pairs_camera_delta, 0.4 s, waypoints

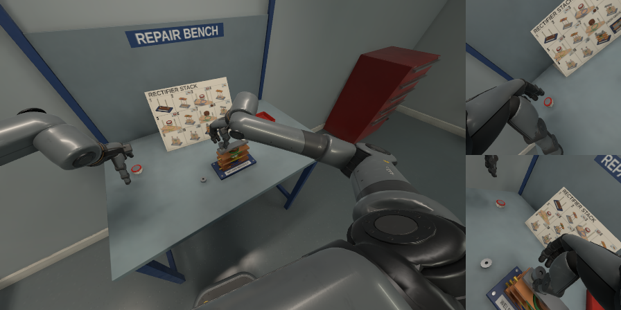R -51 -53 641, 0 68 73, -72 -51 47, 34, tips 15 20 124, 26 71 124, 6 70 124, -13 41 66. L -364 42 533, 0 68 74, 42 67 -61, 96, tips 17 13 122, 29 -106 123, 6 -107 125, -18 -107 121. Base. Head -19 47. Camera 595, 0 -68 -73

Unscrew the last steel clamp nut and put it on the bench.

R: position x=+5 y=+6 z=-5 rotation rx=+0.0 ry=-3.5 rz=-3.6 grip=-10 thumb thumb_x=+1 thumb_y=+3 thumb_z=-1 index index_x=+0 index_y=-7 index_z=+0 middle middle_x=+0 middle_y=-9 middle_z=+0 ring ring_x=+0 ring_y=+0 ring_z=+0 | L: position x=-1 y=+0 z=+1 | base forward=+0 left=+0 turn_left=+0.0
